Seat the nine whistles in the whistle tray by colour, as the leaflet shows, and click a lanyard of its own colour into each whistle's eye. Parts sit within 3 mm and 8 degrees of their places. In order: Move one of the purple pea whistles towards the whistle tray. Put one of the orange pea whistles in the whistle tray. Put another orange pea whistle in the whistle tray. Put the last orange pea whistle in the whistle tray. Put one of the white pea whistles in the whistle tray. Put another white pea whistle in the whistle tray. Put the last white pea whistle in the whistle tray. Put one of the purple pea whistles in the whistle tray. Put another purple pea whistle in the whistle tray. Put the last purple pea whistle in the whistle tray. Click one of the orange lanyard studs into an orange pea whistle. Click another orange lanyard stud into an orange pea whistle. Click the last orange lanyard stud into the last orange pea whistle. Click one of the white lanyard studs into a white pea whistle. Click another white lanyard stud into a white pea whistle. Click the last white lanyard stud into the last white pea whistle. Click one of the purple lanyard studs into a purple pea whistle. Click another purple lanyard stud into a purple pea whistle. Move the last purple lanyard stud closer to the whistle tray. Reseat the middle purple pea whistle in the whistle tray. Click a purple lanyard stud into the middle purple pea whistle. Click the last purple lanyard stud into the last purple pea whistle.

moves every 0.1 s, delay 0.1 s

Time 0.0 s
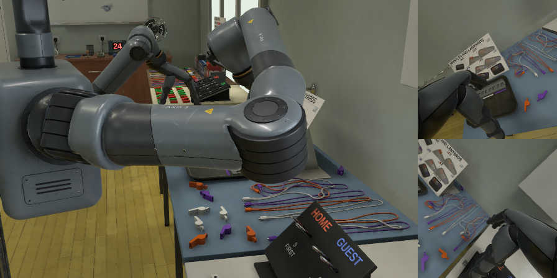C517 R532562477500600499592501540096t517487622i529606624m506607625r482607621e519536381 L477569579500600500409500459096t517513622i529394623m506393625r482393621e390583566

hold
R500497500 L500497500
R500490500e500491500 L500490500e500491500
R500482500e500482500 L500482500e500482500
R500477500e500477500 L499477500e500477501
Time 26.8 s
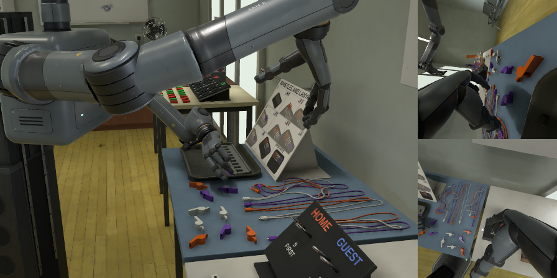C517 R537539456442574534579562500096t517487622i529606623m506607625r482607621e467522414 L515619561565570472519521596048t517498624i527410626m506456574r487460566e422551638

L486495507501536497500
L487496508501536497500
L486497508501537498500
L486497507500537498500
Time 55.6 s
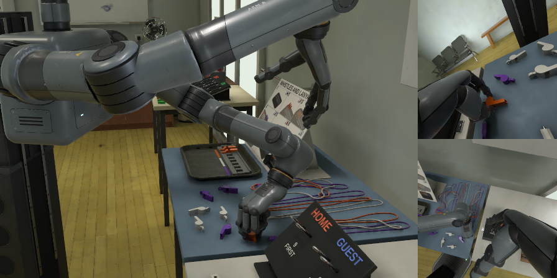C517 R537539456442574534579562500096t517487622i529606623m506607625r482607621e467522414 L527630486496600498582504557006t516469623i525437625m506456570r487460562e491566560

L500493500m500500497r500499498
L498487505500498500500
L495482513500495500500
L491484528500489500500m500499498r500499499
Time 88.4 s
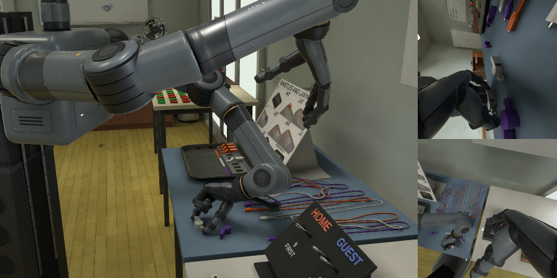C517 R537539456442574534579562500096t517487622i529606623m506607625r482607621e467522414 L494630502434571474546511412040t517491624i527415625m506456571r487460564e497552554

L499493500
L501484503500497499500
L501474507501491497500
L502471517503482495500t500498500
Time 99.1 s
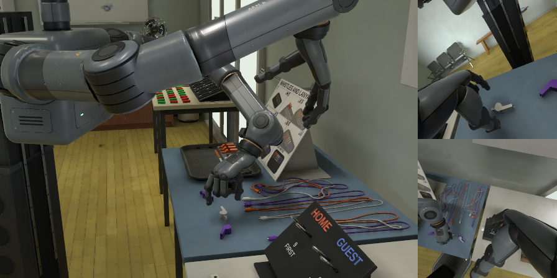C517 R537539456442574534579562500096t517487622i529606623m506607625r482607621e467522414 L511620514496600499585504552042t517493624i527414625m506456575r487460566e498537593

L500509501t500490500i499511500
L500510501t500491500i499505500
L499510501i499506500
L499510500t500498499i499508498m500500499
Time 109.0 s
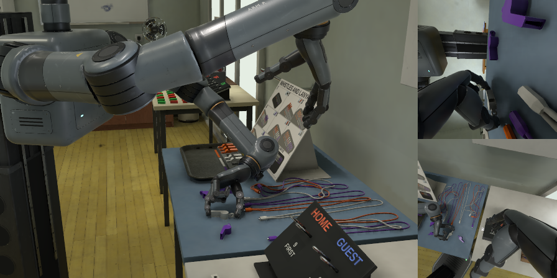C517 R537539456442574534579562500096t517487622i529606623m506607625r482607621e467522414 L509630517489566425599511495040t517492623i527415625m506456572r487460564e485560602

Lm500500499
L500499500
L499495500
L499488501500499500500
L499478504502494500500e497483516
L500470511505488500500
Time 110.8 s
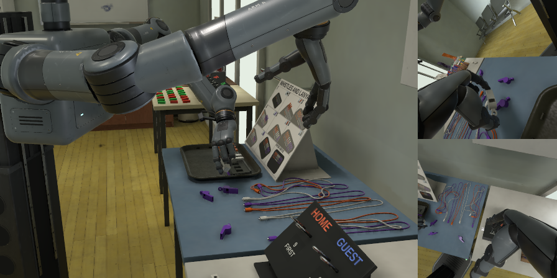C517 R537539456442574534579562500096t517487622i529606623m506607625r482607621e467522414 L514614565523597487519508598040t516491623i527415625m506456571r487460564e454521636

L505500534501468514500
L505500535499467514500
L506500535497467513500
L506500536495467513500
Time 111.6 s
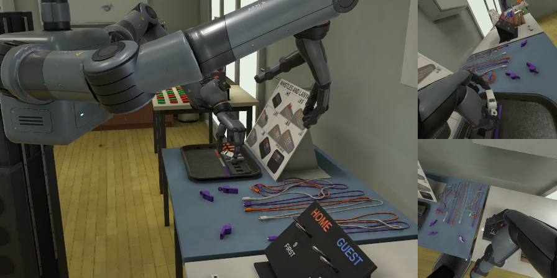C517 R537539456442574534579562500096t517487622i529606623m506607625r482607621e467522414 L517614596492598483425506566040t516491623i527415625m506456571r487460564e443509636

L504501542488467507500
L503502544488467506500
L503502546488467504500
L503503547487468502500
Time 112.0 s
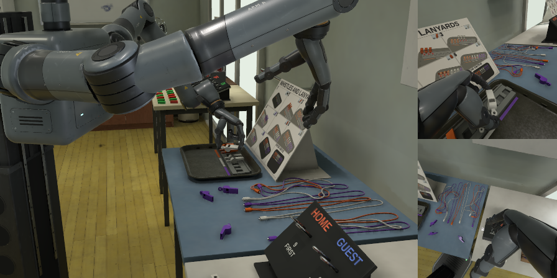C517 R537539456442574534579562500096t517487622i529606623m506607625r482607621e467522414 L519614614496592461402504520040t516491623i527415625m506456571r487460564e440505636

L503507545488470500500
L502511541490474499500
L501511527494483499500
L501510512497492499500
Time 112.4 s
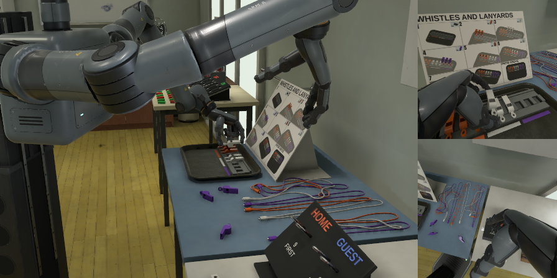C517 R537539456442574534579562500096t517487622i529606623m506607625r482607621e467522414 L520617633515584448403504478040t516491623i527415625m506456571r487460564e440507636

L501506502499497500500
hold
hold
hold
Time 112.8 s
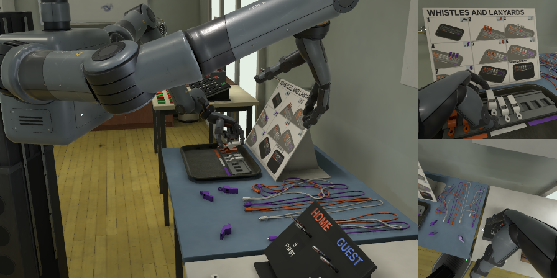C517 R537539456442574534579562500096t517487622i529606623m506607625r482607621e467522414 L521619634518583447404503473040t516491623i527415625m506456571r487460564e441509637

hold
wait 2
L500502499
L500506499
L499513499
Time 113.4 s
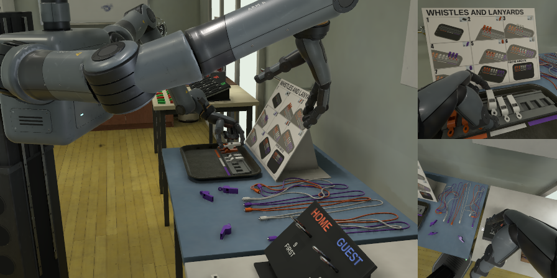C517 R536539456442574534579562500096t517487622i529606623m506607625r482607621e467522414 L521620634518583447404503474040t516491623i527415625m506456571r487460564e441509637

L499517500
L500515500
L500510500
L500506500504500501500
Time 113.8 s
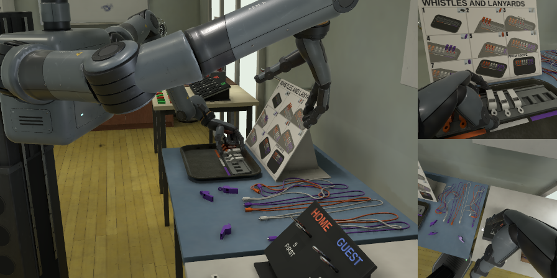C517 R537539456442574534579562500096t517487622i529606623m506607625r482607621e467522414 L521626634517583447404503474040t516491623i527415625m506456571r487460564e444514637

L500504500509500501500
L500502500510500501500
L499503500509500502500
hold
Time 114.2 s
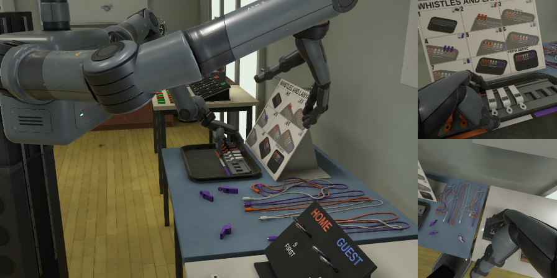C517 R536539456442574534579562500096t517487622i529606623m506607625r482607621e467522414 L521628634517588455404505474040t517492624i527416625m506456571r487460564e444513637

L500502500502501500500i500501500
L501501500
L501501500500500500500
Lt499497500
L501500500
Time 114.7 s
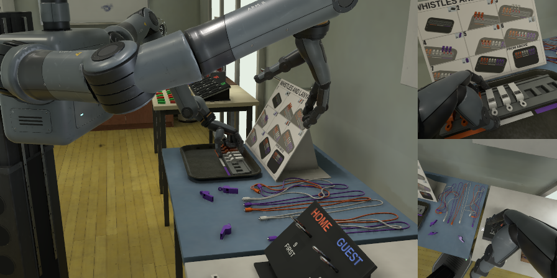C517 R536539456442574534579562500096t517487622i529606623m506607625r482607621e467522414 L520629634515590459403505475040t517492623i527416625m506456571r487460564e444512637

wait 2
Lt499498500i500501500
Lt500499500i500499500
Lt500501500
Lt500502500i500498500
Lt500502500i500497500
Lt500503500i500496500
L502495500t500506500i500494500m500500502r500500501
L504489500m500500503r500500502
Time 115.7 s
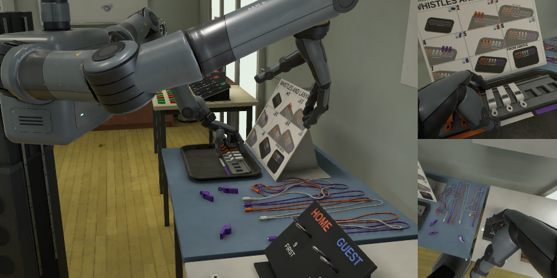C517 R537539456442574534579562500096t517487622i529606623m506607625r482607621e467522414 L521629634515590459403505475045t517495623i527412625m506456571r487460564e444512637

L507480497501502500500t500503500r500500503
L509473490503506501500m500500502
L510470473507514502500
L511471457510520503500m500500501
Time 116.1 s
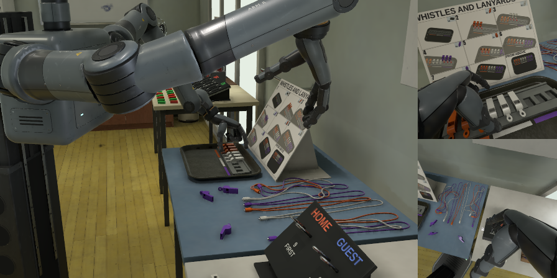C517 R537539456442574534579562500096t517487622i529606623m506607625r482607621e467522414 L523621633513591461402505478052t517500623i528408625m506456574r487460566e441508636

L509479460511519503500
L506488469510516502500
L505492474509514501500
L504494477508513501500e507495496
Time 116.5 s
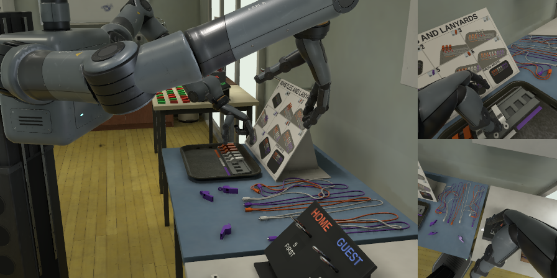C517 R537539456442574534579562500096t517487622i529606623m506607625r482607621e467522414 L527611617501597474400502506051t517500623i528408625m506456575r487460567e439503635

L503494478508513500500e510493494
L502495475510514500500e511492494
L504493473511514499500e511493494
L504492469513517498500e508498497
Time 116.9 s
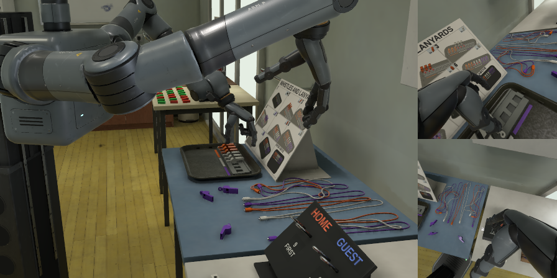C517 R537539456442574534579562500096t517487622i529606623m506607625r482607621e467522414 L528609609497599486403500523051t517500623i528408625m506456575r487460567e443501633

L506489460516522495500
L507488453518524492500
L507488450518522489500
L505491451516517487500e498559516
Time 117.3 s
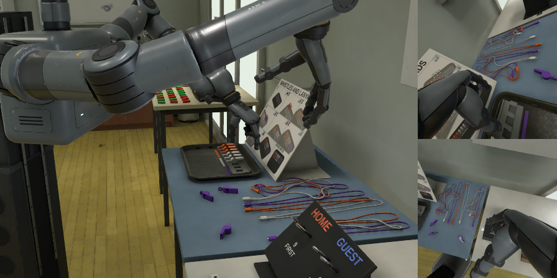C517 R537539456442574534579562500096t517487622i529606623m506607625r482607621e467522414 L531605592503599513415496553051t517500623i528408625m506456575r487460567e445504634

L503496454512511486500e499572512
L498503456509506484500e501575503
L489511455509504483500e499577495
L477518455509502482500e495576487
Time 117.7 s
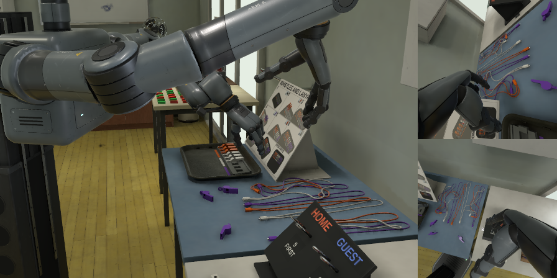C517 R537539456442574534579562500096t517487622i529606623m506607625r482607621e467522414 L533603572527591530425500567051t517500623i528408625m506456575r487460567e444533639

L465522458509501483500
L455521463509502484500
L449520469508503486500
L449519476507503489500
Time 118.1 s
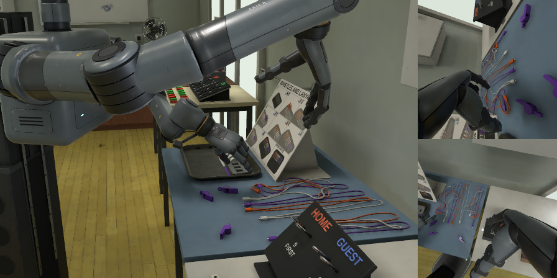C517 R537539456442574534579562500096t517487622i529606623m506607625r482607621e467522414 L520611555549577541428509569051t517500623i528408625m506456575r487460567e440563632

L453518483506503493500e480519491
L464514490504502496500e486510495
L480508495502501498500e491504497
L491505499
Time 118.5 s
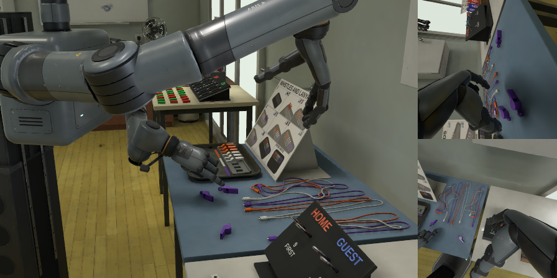C517 R536539456442574534579562500096t517487622i529606623m506607625r482607621e467522414 L500617546560566545432512573051t517500623i528408625m506456575r487460567e431573627

L497503500501500500500
hold
hold
hold
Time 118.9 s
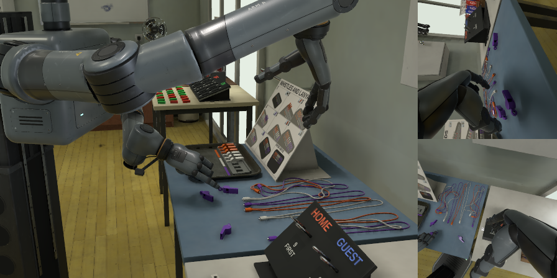C517 R537539456442574534579562500096t517487622i529606623m506607625r482607621e467522414 L498619546561565546433511573051t517500623i528408625m506456575r487460567e429573627

L500503501
L500507502
L499514502500501500500
L499519502
L500519502
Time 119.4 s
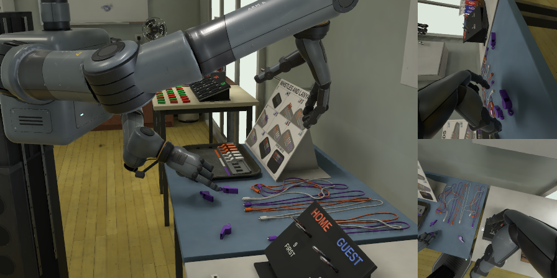C517 R536539456442574534579562500096t517487622i529606623m506607625r482607621e467522414 L498622546561565545433511573051t517500623i528408625m506456575r487460567e429573627

L500516501
L500512500
L500508500
hold
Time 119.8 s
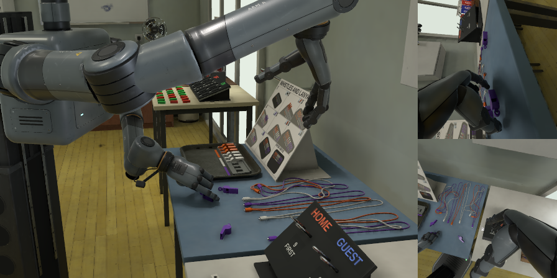C517 R537539456442574534579562500096t517487622i529606623m506607625r482607621e467522414 L498629547561565545433511574051t517500623i528408625m506456575r487460567e428575626

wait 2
Lt500494500i500504500
Lt500488500i499510500
Li499511500
Lt500498500i500501500
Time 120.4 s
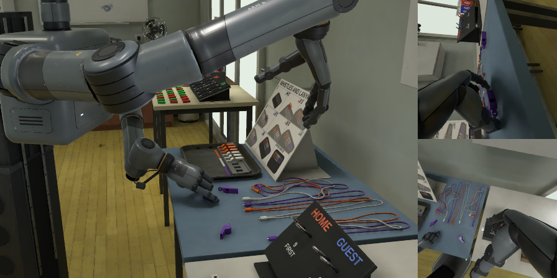C517 R537539456442574534579562500096t517487622i529606623m506607625r482607621e467522414 L498630547561565545433511574048t517497623i528410625m506456575r487460567e428575626

Lt500499500i500500499m500500498r500500498
Lt500498500i500501500
Lm500500497r500500497
Lt500497500i500502500
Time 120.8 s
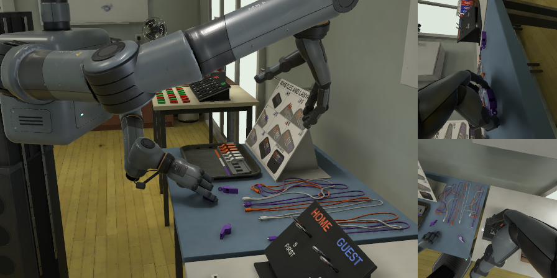C517 R537539456442574534579562500096t517487622i529606623m506607625r482607621e467522414 L498630547561565545433511574040t517491623i527415625m506456573r487460565e428575626

hold
Li500502500
hold
L502499500i500503500m500500499
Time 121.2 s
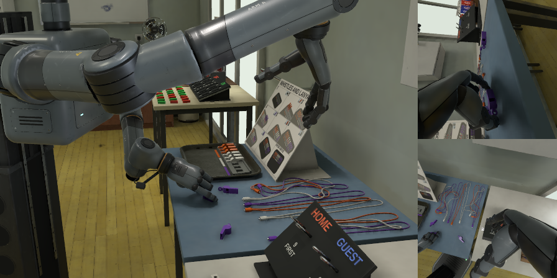C517 R537539456442574534579562500096t517487622i529606623m506607625r482607621e467522414 L498630547561565545433511574039t516491623i527415625m506456572r487460563e428575626

L506498499
L513496497
L523493495
L536487493500499501500e522506493
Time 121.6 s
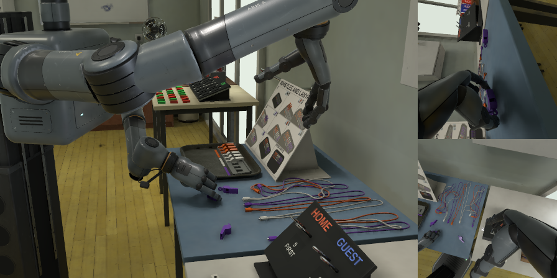C517 R536539456442574534579562500096t517487622i529606623m506607625r482607621e467522414 L502629546561565545433511574039t516491623i527416625m506456571r487460563e430575625

L549481491498498503500e532506490
L558478494494495506500e534504489
L561478502491492510500e534500489
L555480513486489514500e528494495
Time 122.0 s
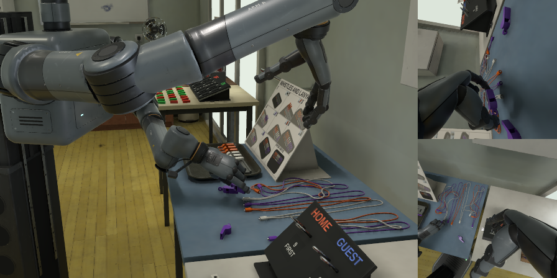C517 R537539456442574534579562500096t517487622i529606623m506607625r482607621e467522414 L525621544553572545428511569039t516491623i527416625m506456571r487460563e442578620

L542485525480485517500e516489504
L525489534476482518500
L506493538474481517500
L494496538473481514500
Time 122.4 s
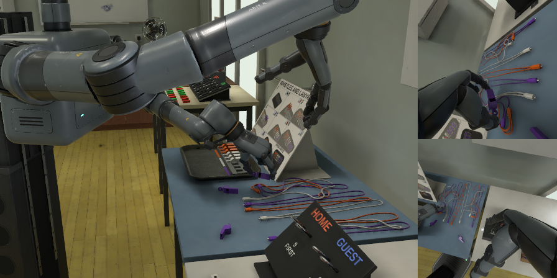C517 R537539456442574534579562500096t517487622i529606623m506607625r482607621e467522414 L539616555523593527412508547039t516491623i527416625m506456571r487460563e450574621

L491498539472481512500
L491500539471481510500
L491501540470480508500
L490501540470480505500
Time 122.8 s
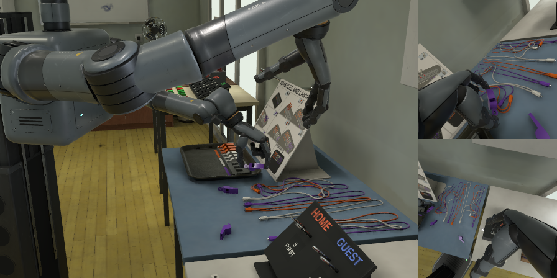C517 R536539456442574534579562500096t517487622i529606623m506607625r482607621e467522414 L535615571504599488401506516039t516491623i527416625m506456571r487460563e435568629

L488502542470480503500
L487506543471481501500
L487511541474483499500
L488512533481487498500
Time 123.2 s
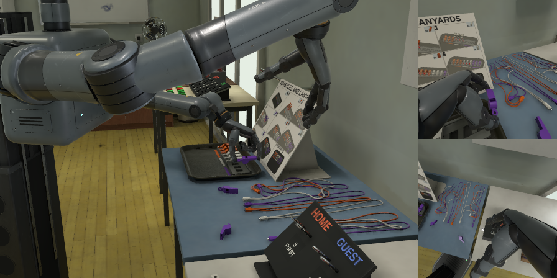C517 R536539456442574534579562500096t517487622i529606623m506607625r482607621e467522414 L530616586509587451401503488039t516491623i527416625m506456571r487460563e415566631

L492510518490492498500
L495508507495496499500
hold
hold
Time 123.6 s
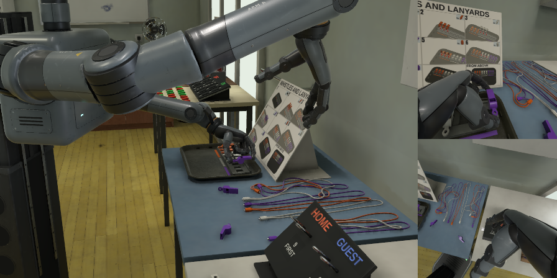C517 R537539456442574534579562500096t517487622i529606623m506607625r482607621e467522414 L527620595519575437404502474039t516491623i527416625m506456571r487460563e407566629

hold
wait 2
L500503501
L500507501500500501500
L500513502499500502500
